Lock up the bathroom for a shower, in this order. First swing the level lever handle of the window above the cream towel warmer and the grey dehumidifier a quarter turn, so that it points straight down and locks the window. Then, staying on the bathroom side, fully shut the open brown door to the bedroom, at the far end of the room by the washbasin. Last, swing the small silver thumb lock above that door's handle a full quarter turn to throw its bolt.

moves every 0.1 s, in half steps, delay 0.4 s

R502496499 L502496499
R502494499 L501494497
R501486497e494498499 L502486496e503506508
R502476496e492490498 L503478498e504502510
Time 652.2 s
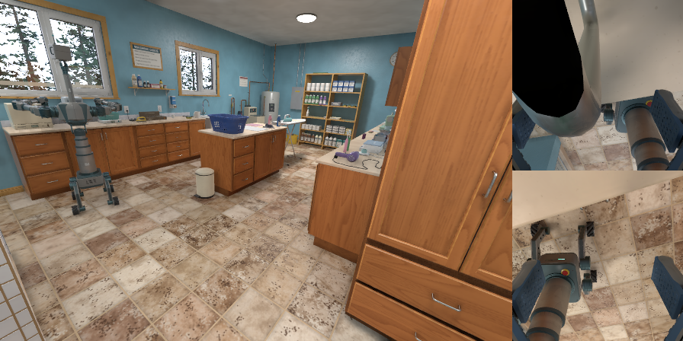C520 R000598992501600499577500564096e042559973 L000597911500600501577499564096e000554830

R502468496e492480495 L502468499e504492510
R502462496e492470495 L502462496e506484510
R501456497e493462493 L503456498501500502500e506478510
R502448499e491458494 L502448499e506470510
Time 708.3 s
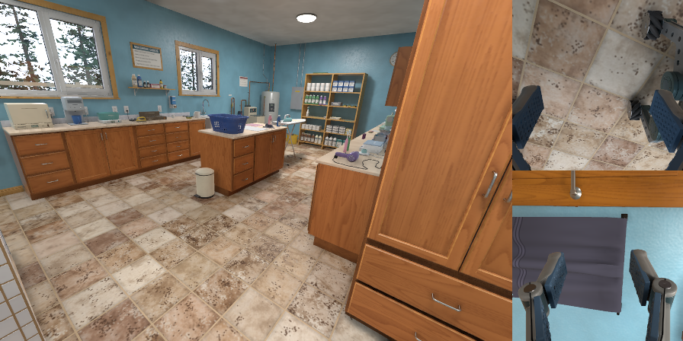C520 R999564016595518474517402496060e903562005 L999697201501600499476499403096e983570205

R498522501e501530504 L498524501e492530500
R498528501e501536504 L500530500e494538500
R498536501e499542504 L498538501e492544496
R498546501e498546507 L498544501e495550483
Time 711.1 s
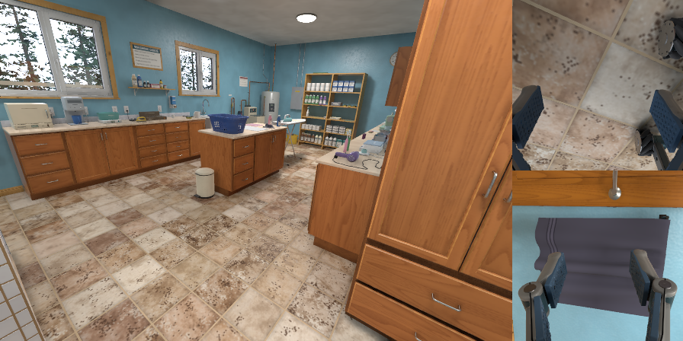C520 R999620016595518474517402496060e902616009 L999752201500600499476499403096e977626202

R498534501e502542501 L499536498e496542507
R498530501e504540499 L502528499e492540515
R498522501e505536496 L502522499e489534520
R498512501e504524499 L502514499e493524511
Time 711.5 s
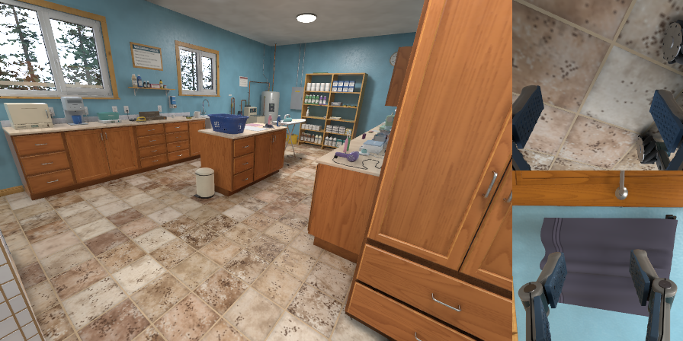C520 R999628016595518473517402496060e901625010 L999761201500600499476499403096e977635203

Re502512501 L500506500e496512499
L500498500
hold
hold
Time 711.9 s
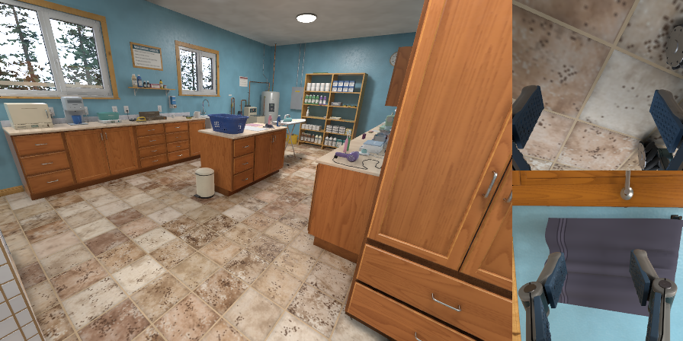C520 R999635016595518474517402496060e902634009 L999767201500600499476499403096e975644206

hold
hold
B503499502
B511496505
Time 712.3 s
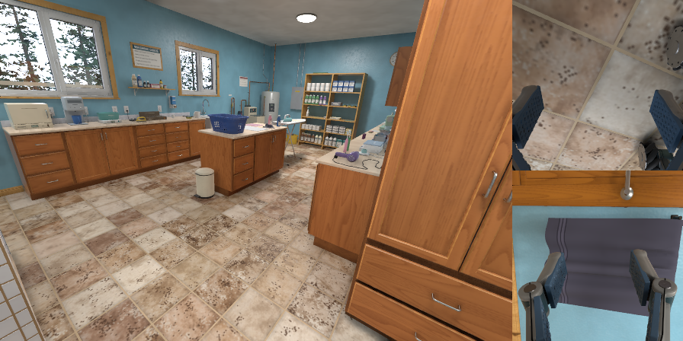C520 R999635016595517473517402496060e902635009 L999768201500600499476499403096e974645207

B520492510
L501498498 B529488514
B538485518
B546482522
B552480526
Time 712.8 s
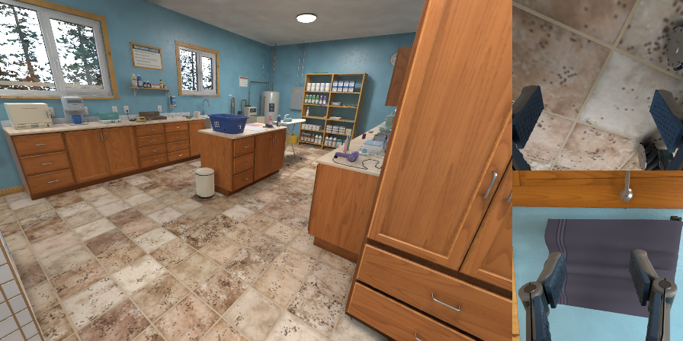C520 R999634016595517474517401496060e904635008 L999768201501600499477499403096e976645206

B557479528
B561478530
B563477531
B563477531
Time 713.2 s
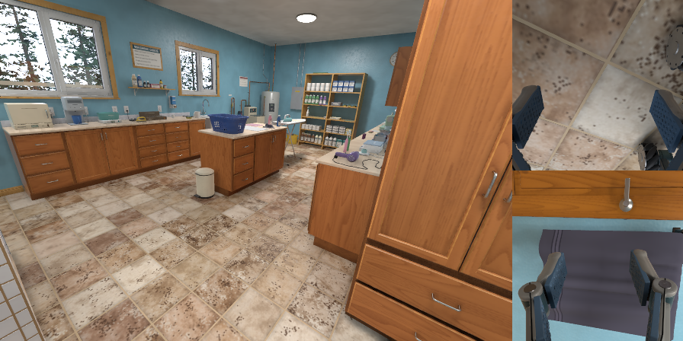C520 R999635012596517479517402497060e924635000 L999768196501600499482499402096e985645198

B562477530
B560478529
B556480527
B549482524
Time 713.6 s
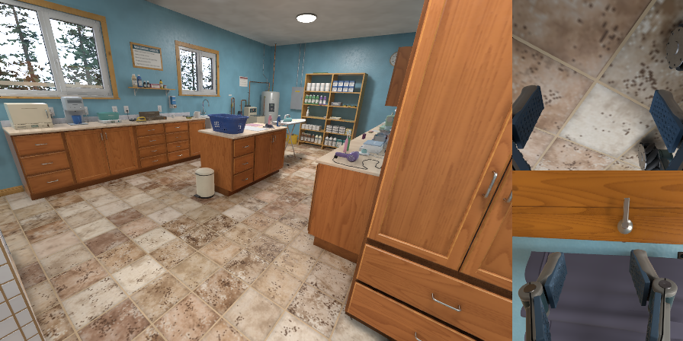C520 R999635008598518488517402498060e959635000 L999768189501600499491499400096e999645187

B542484521
B534486517
B526490513
B517493508
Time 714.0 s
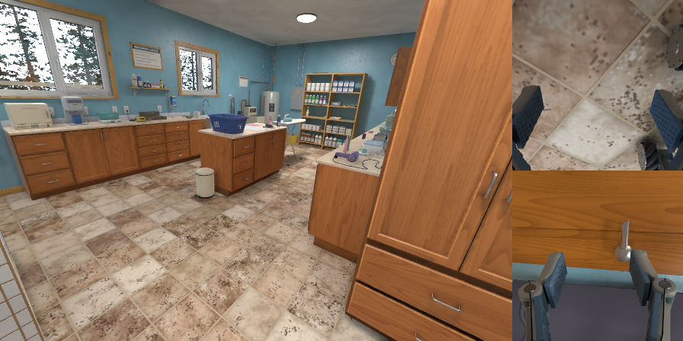C520 R999635006598518497518402500060e994635000 L999768183500600500500500400096e999645178

hold
hold
hold
hold
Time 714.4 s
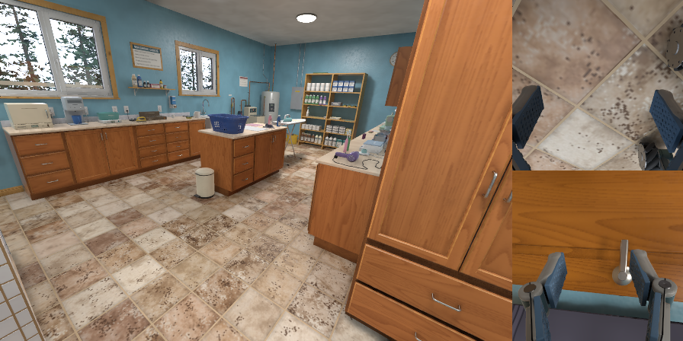C520 R999635007598518502518402501060e999635000 L999768181500600500505500400096e999645174

hold
hold
hold
hold
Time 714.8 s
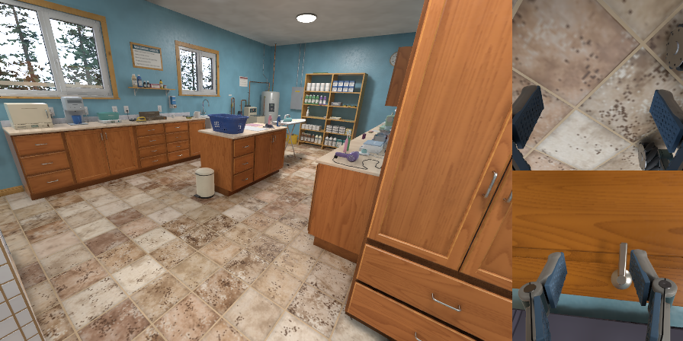C520 R999635007598517503517402501060e999635000 L999768180501600499506499400096e999645173

hold
R516494486500506498500
R534492472500510496500
R552488458498516494500
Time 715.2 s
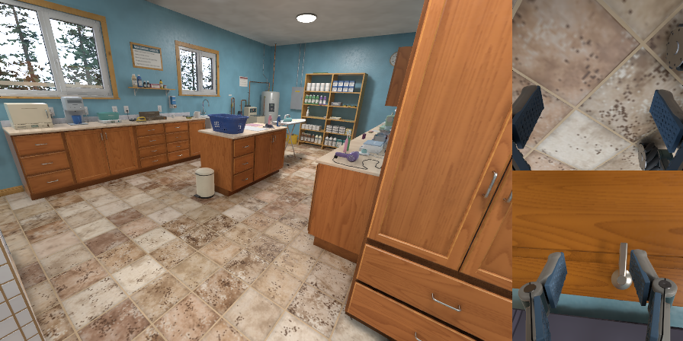C520 R999635007598518503518402501060e999635000 L999768180501600499506499400096e999645173

R562486448498520494500
R568486442498524494500
R570484440498524492500
R568484440498526492500
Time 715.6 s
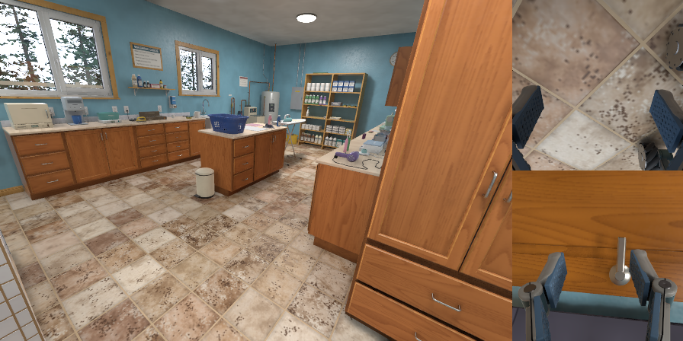C520 R999634003599516497516401500060e999636000 L999768180501600499506499400096e999645173

R568484438500526492500
R568482436500526492500
R566482436498526492500
R562484438498526492500
